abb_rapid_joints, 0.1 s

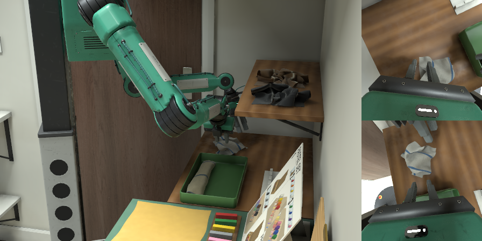R joints 33 31 -73 96 42 -48 -1, 501 -32 890, 24 47 -85, 89 -45 0, 27. L joints 14 -3 -11 81 15 -74 -47, 611 80 884, 29 -33 -90, -83 -55 -7, 28. Torso joints 882. Base. Camera 113 -1744 1629, 12 93 -35, 99 -13 -1
T_ROB_R: MoveAbsJ [33.2,31.4,-73.3,96.2,41.7,-47.5,-1.3], vmax, fine, tool0;
T_ROB_R: g_MoveTo 27.4;
T_ROB_L: MoveAbsJ [13.8,-3.3,-11.2,81.1,15.2,-74.3,-47.0], vmax, fine, tool0;
T_ROB_L: g_MoveTo 28.0;
Set_torso [881.9];
Set_base [0.0,0.0,0.0];

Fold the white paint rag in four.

T_ROB_L: MoveAbsJ [15.1,-4.5,-9.8,75.9,16.1,-71.6,-45.6], vmax, fine, tool0;
Set_base [0.0,0.1,0.0];
